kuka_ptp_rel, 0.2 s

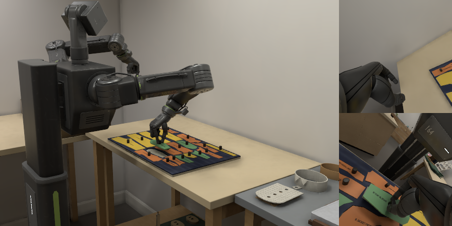R joints 99 24 -116 102 132 -74 -109, 359 -53 911, 0 1 -100, -99 15 0, 4, tips 12 24 105, 14 45 106, 5 37 60, -8 34 54, -18 33 49. L joints 145 74 -126 125 78 -81 66, 458 321 1121, 0 0 -100, -96 -30 0, 16, tips 12 -20 104, 12 -59 106, 6 -37 63, -8 -34 55, -18 -33 50. Torso joints 714. Base. Camera -525 -1407 1432, 55 80 -24, 82 -57 0

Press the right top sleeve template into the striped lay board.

R: PTP_REL {A1 -0.45, A2 -1.43, A3 -1.77, A4 0.10, A5 -0.76, A6 1.34, A7 -1.71}
R: GRIP(0.0)
L: PTP_REL {A1 0.02, A2 -0.10, A3 0.03, A4 -0.02, A5 0.06, A6 -0.03, A7 0.04}
L: GRIP(15.6)
